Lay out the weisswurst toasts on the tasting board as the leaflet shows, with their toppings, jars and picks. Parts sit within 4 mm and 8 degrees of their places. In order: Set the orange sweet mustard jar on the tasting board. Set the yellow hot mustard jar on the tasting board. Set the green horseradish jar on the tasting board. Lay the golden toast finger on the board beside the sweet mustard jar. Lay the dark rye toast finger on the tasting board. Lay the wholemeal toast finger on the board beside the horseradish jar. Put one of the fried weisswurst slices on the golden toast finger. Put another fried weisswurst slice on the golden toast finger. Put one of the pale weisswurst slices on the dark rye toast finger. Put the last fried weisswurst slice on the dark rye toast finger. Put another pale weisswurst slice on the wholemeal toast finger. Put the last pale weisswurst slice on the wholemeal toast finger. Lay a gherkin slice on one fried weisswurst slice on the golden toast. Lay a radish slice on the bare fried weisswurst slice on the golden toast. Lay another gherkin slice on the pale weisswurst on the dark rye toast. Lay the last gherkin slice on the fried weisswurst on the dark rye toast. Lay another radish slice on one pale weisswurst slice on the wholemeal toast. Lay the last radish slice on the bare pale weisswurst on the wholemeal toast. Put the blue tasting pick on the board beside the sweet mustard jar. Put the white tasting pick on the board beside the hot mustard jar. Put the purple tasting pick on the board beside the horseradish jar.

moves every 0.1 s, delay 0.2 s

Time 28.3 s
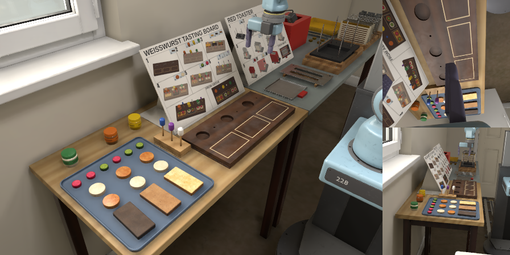C535 R561597499500600501575501434072e607501448

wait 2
R499500499 B500500499
R499500498 B500500498
R498500498500499500500 B500500496
R498500497 B500500495
R497500497500499500500 B500500494
R497500496500498500500 B500500493
R496500495500498500500 B500500492
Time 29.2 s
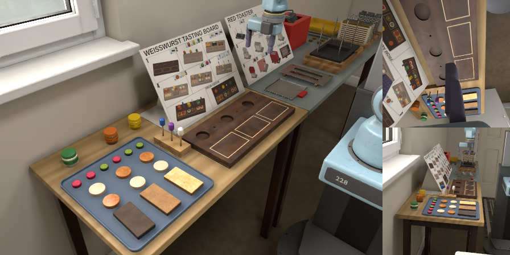C535 R561597499500600501575501434072e607501448

R496500495500498500500 B500500491
R495500495500498500500 B500500490
R495500494500498500500 B500500489
R494500493500498500500 B500500487
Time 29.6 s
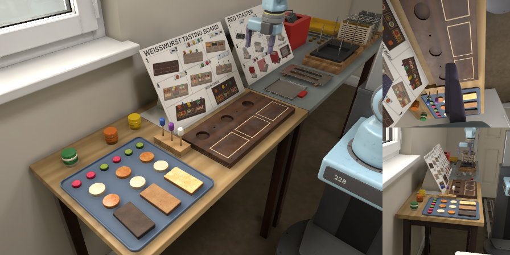C535 R561597499500600501575501434072e607501448

R494500492500497500500 B500500486
R493500492500497500500 B500500485
R493500491500497500500 B500500485
R493500491500497500500 B500500484
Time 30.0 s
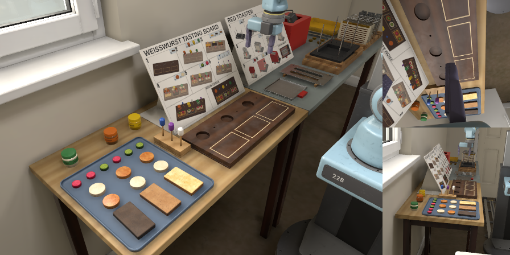C535 R561597499500600501575501434072e607501448

R492500491500496500500 B500500483
R492500490500496500500 B500500482
R492500489500496500500 B500500482
R491500489500496500500 B500500481
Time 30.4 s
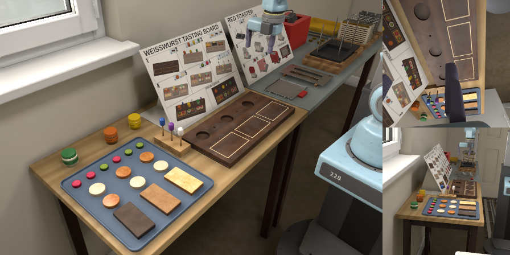C535 R561597499500600501576501434072e607501449

R490500489500496500500 B500500480
R491500489500496500500 B500500479
R491500488500496500500 B500500478
R490500487500496500500 B500500478
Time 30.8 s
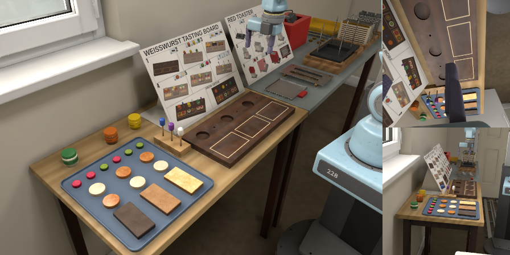C535 R561597499500600501576501435072e607500449

R489500487500495500500 B500500477
R489500487500495500500 B500500476
R489500487500495500500 B500500476
R489500487500495500500 B500500476
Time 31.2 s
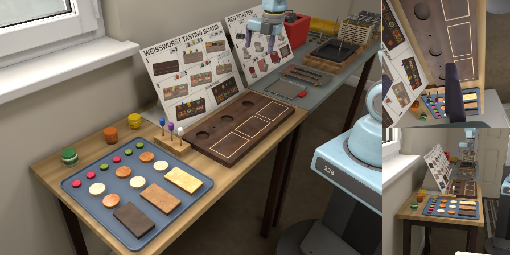C535 R561597499500600501576501435072e607500449

R489500486500495500500 B500500476
R489500486500495500500 B500500476
R489500486500495500500 B500500475
R489500486500495500500 B500500475
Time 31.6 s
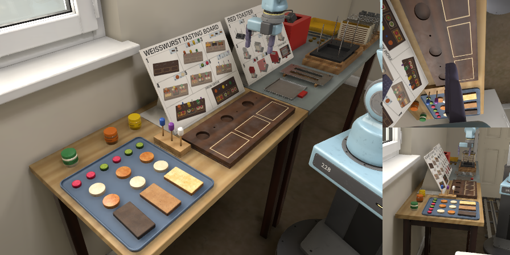C535 R561597499500600501576501435072e608500450

R489500486500495500500 B500500475
R489500486500495500500 B500500475
R489500486500495500500 B500500474
R489500486499495500500 B500500474
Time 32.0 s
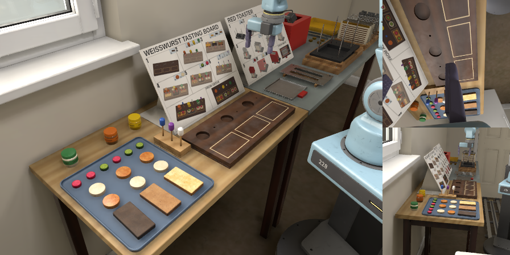C535 R561597499500600501576501435072e608499450

R489500486499495500500 B500500475
R488500486500495500500 B500500475
R488500486500495501500 B500500475
R489500487500496500500 B500500476
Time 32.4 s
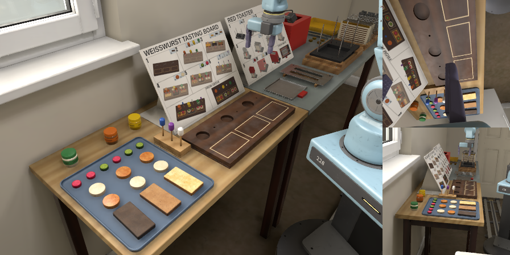C535 R561597499500600501576500435072e608499451

R490500487500496500500 B500500476
R489500486500495500500 B500500476
R490500487500495500500 B500500477
R490500487500495500500 B500500478
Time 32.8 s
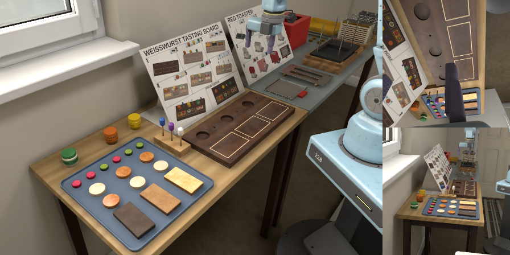C535 R561597499500600501575501434072e609499452

R490500487500496500500 B500500478
R491500488500496500500 B500500478
R490500489500496500500 B500500478
R491500489500496500500 B500500480
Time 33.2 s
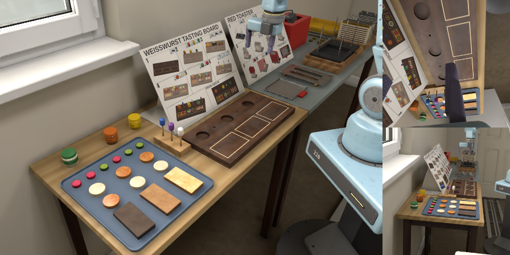C535 R561597499500600501575501434072e609499452

R491500489500496500500 B500500480
R491500489500496500500 B500500481
R492500490500496500500 B500500482
R493500490500497500500 B500500483
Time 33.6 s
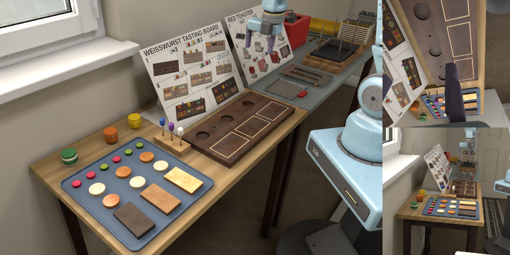C535 R561597499500600501575501434072e609499453

R493500491500497500500 B500500483
R493500492500497500500 B500500485
R493500492500497500500 B500500486
R494500492500497500500 B500500487
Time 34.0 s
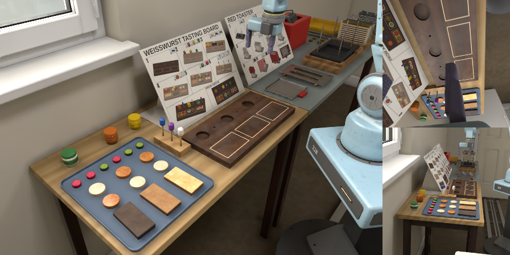C535 R561597499500600501575501434072e610498453

R494500493500497500500 B500500487
R495500494 B500500488
R495500495500498500500 B500500489
R496500495 B500500491
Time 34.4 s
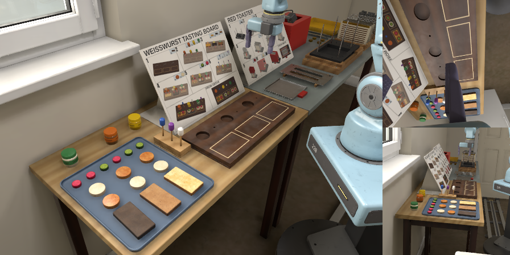C535 R561597499500600501576501435072e610498454

R496500495500498500500 B500500492
R496500496 B500500493
R497500497500499500500 B500500494
R498500498 B500500495
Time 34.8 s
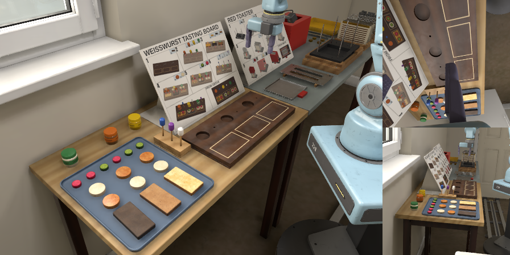C535 R561597499500600501576501435072e610498454

R499500498500499500500 B500500496
R499500499 B500500497
R499500499
hold
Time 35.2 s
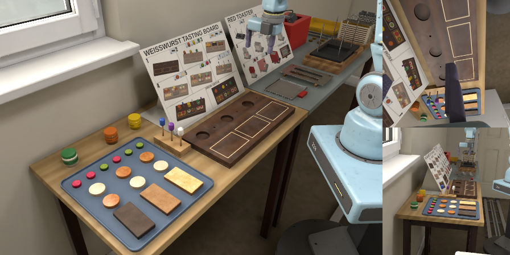C535 R561597499500600501575501434072e610498454

hold
hold
R490503496500501500481
R478507492500502501500
R464510486500506502500
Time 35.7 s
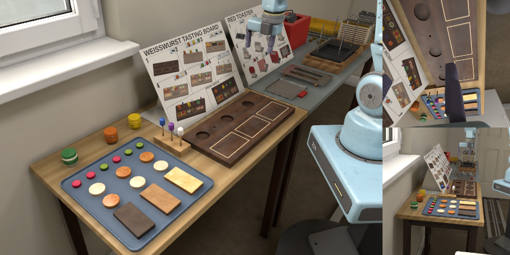C535 R561597499500600501575501434072e609499455

R456511481501511504500
R451511479501513505500
R449512479500514506500
R449513480500514506500
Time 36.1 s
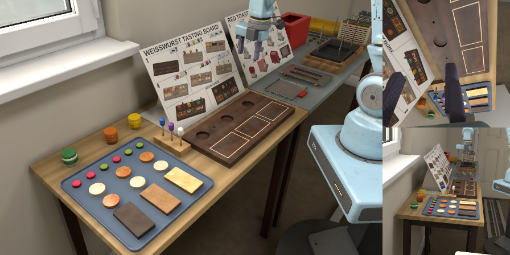C535 R544601492496600502567504426053e600501459

R449514480500513505500
R449514480499512505500
R450514481499512505500
R451515482499512505500
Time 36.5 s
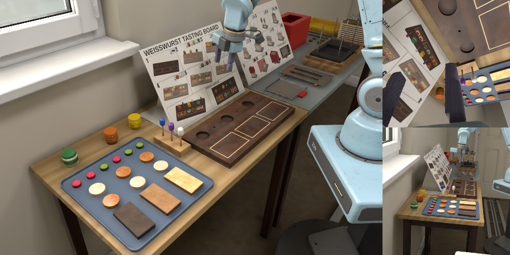C535 R522607484489599503550509414053e586507461

R450515482499511505500
R450515482499511505500
R450515482499511505500
R450516482499511505500
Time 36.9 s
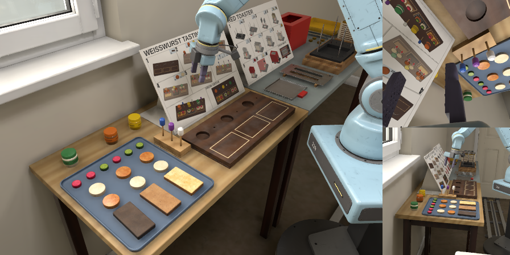C535 R500614476482598504534510406053e570515459

R450517483499511505500
R450517484498511505500
R450518484498511505500
R451519485498512506500
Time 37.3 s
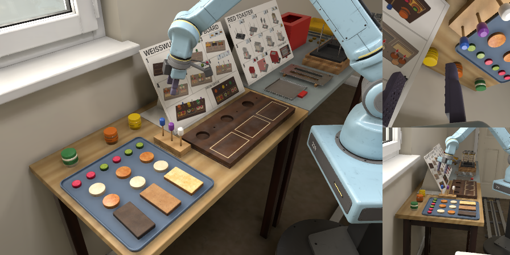C535 R478621468476597505517509402053e554526455

R451520485498512506500
R451522485497512506500
R452524486497512506500
R455527488497511505500
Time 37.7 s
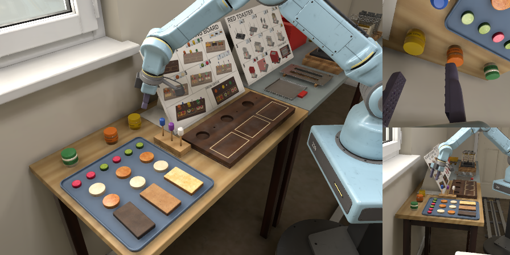C535 R456629462470595506499507400053e540542448

R458530491497510505500
R469528496498508504500
R481523498499504503500
R491513500
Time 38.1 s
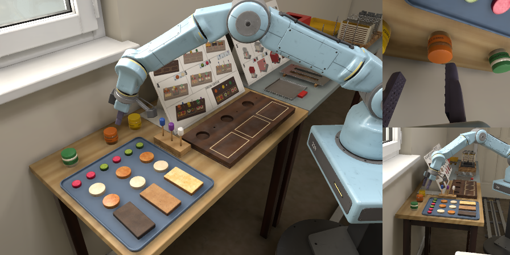C535 R438641457464593507483501401053e529562444

hold
hold
R500500501500501500500
hold
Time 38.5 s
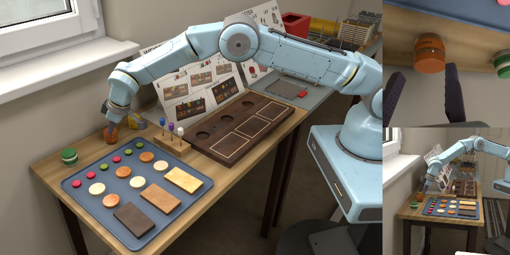C535 R434646456463592508481501402053e528566443

hold
R497507499
R494514499
R492519500
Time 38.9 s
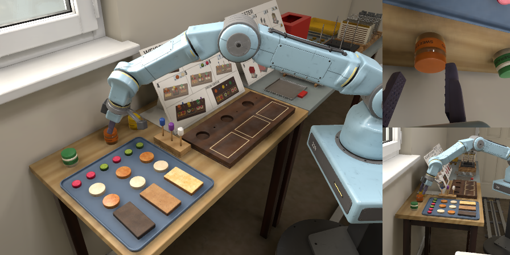C535 R434646457463592508480500402053e527568443

R493518502
R494515502
R496510502
R498505502
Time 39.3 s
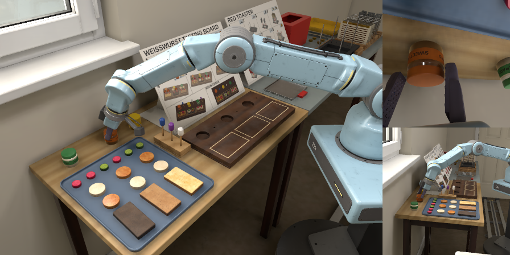C535 R431654457463593508480501402053e525577443

hold
hold
hold
R500500499500500500486
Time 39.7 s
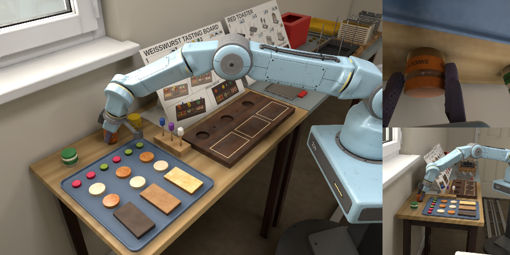C535 R430656458463592508480501402053e525579444

hold
R500500500
hold
R500500500500500500491
hold
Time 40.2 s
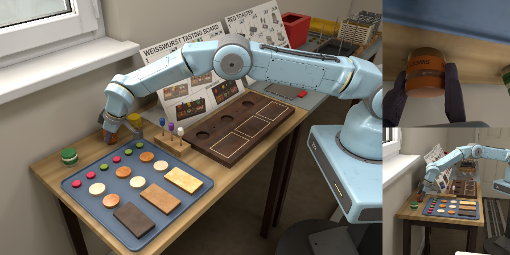C535 R430656457463592508480501402043e525579444

hold
hold
R502495500
R504486500
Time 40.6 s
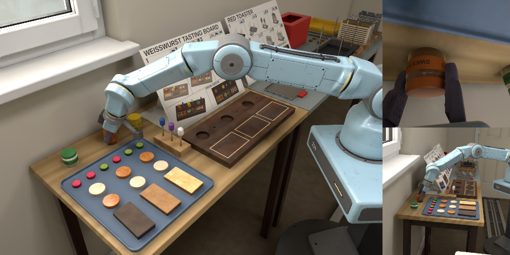C535 R430656457463592508480501402043e525579444

R509474500500501500500
R516463501500503500500
R524459504500507499500
R531460507500511499500
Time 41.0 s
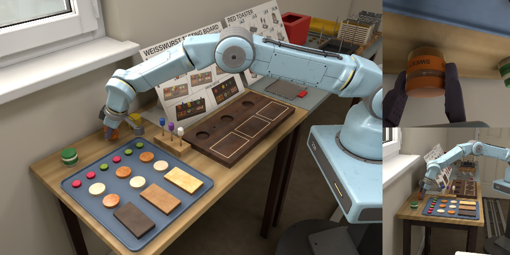C535 R433648457463592508479500402043e528566443

R538469507499513498500
R545477506499515498500e525452493
R548486505500515499500
R551491504500514499500
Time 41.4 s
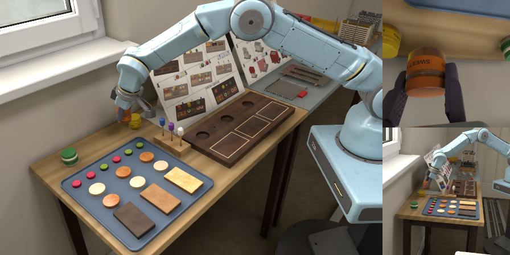C535 R447633460465593513463499407043e537544440

R551494503500513499500
R552497503501513499500
R552500502501513500500
R551504502501513500500
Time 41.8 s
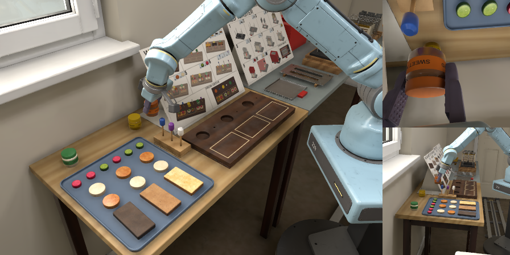C535 R469629461469593520445500416043e548529434

R550509502500513500500
R548515501500513500500
R543523500501512500500
R532533500501509500500
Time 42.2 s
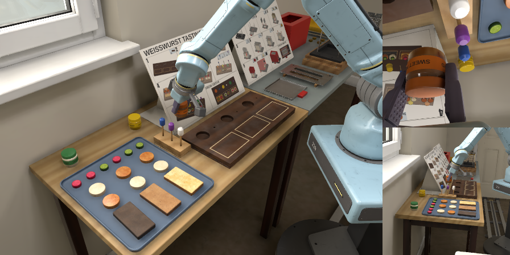C535 R491632461473593525430499428043e555522426

R520535500501505500500
R508529500
R503519499500501500500
R501508500
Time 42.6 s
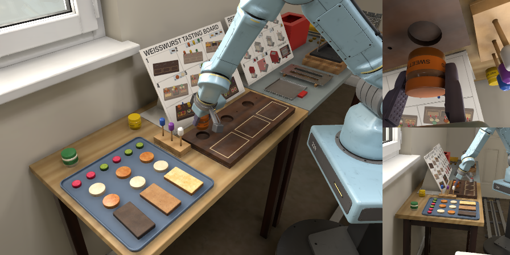C535 R503645461476592529423500437043e549529422

hold
R500500500
hold
R499501500
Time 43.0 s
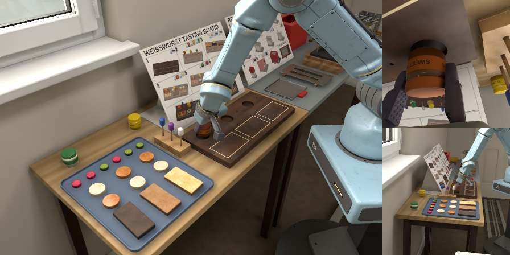C535 R503648461476593529422499437043e548530422

R499504500
R499508500
R499510500
R500509500
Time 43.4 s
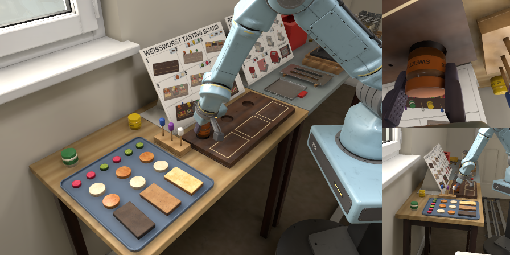C535 R503650461476593529422499437043e546532422

hold
hold
hold
hold
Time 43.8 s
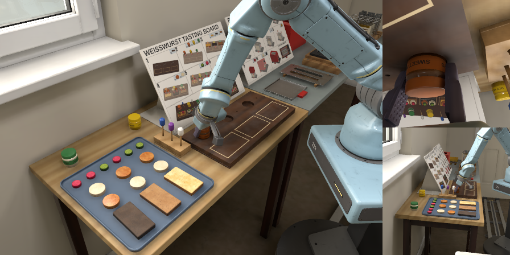C535 R503653461476593529422499437043e545533422

R500500500500500500510
hold
hold
hold
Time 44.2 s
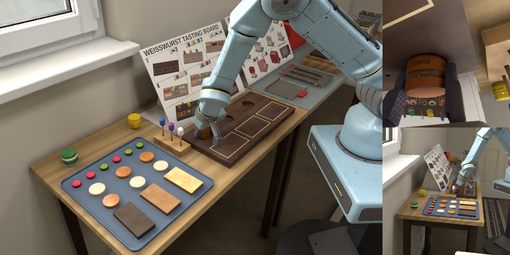C535 R503653461476593529422499437050e545533422

R500494500
R499485499
R498474498
R498467496500502500500
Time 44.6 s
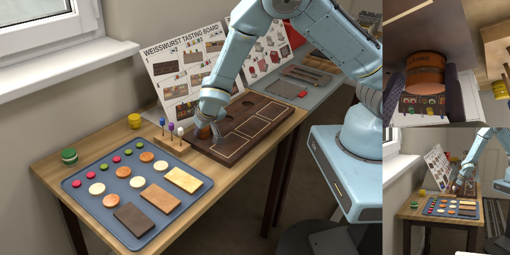C535 R503650461476593529422499437053e547531422

R490466497501504500500
R477472503501507500500
R463481509501509500500
R455488512502511500500
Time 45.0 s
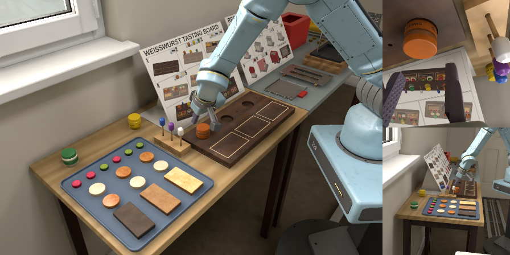C535 R498636460477592531419500442053e553525418

R451494512502511500500
R450499511502511501500
R449502513502512501500
R451504512502512501500
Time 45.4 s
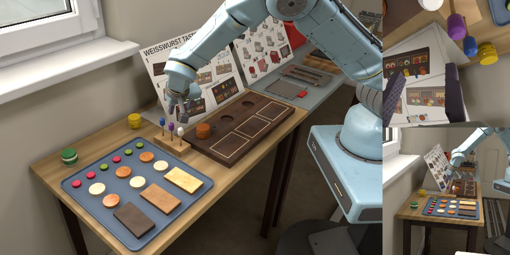C535 R477633466483591537410501456053e544536417

R452506513503511501500
R457507512503510502500
R461509511502509502500
R467512511502507502500
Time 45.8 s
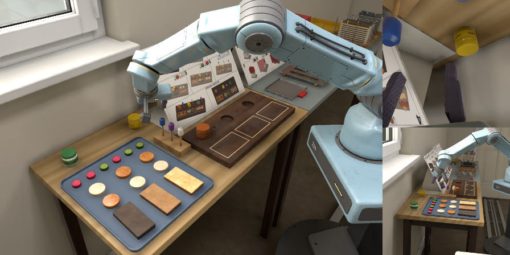C535 R457635471489590543404501472053e532556420

R472516511502506501500
R476517511502506501500
R483518512501504501500
R491518510
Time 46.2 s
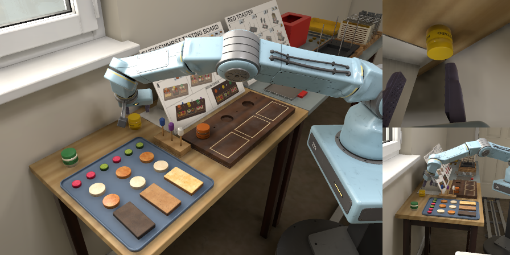C535 R445641476493588547401501483053e524576428

R496511506500500501500
hold
hold
hold
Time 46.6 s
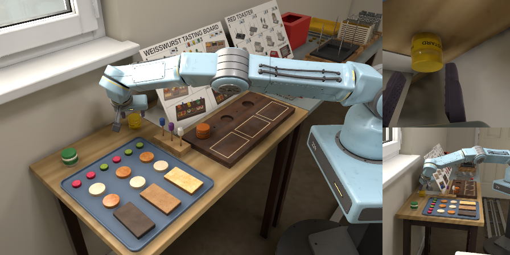C535 R443646479493588547401500484053e523584433

R500507503
R500514507
R500518510
R499517509
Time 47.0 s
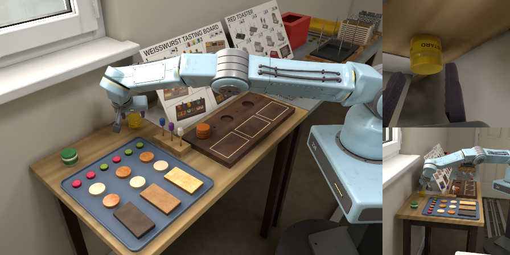C535 R443649480493588547401500484053e523586434

R500514507
R501510506
R500505503
hold
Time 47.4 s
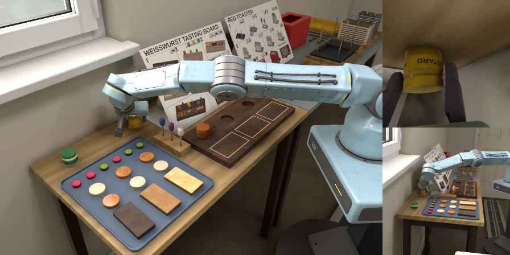C535 R443655484493588547401500484053e523591437

hold
hold
R500500499500500500486
hold
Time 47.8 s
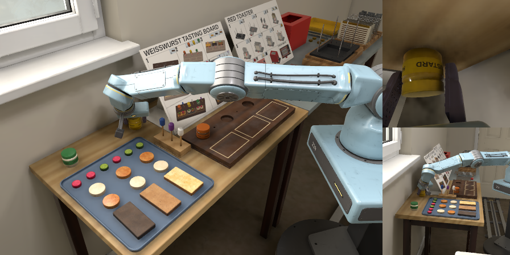C535 R443656484492588547401500484053e523592437

hold
hold
hold
hold
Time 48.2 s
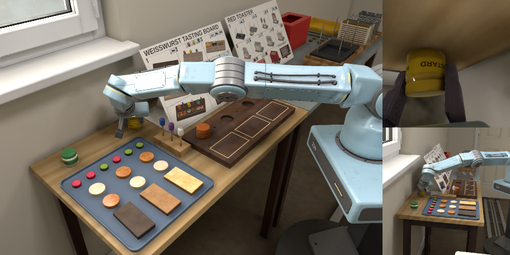C535 R443656484492588547401500484043e523592437

R500500500500500500492
hold
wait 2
R501494498
R501485494
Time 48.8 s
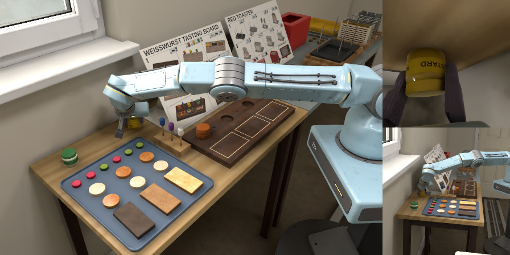C535 R443656484492588547401500484043e523592437

R502472486500499500500
R504462478500497500500
R509458474499494500500
R516465478499491499500
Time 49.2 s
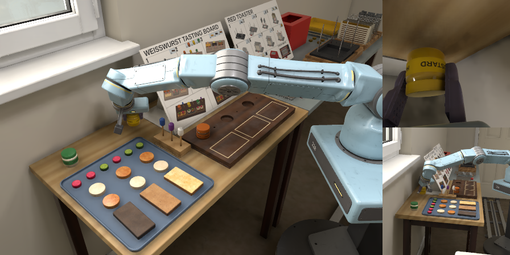C535 R443645478491588546402499482043e524580430

R523473483499490499500
R531480489499490499500
R537487495499490499500
R542491500500489499500
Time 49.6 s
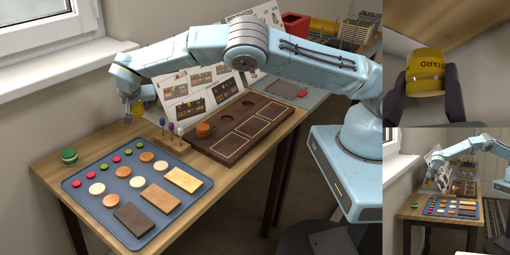C535 R453633470485589543405500468043e531557420

R547494502500489500500
R552496505499490500500
R554498508500490499500
R553499510500489499500
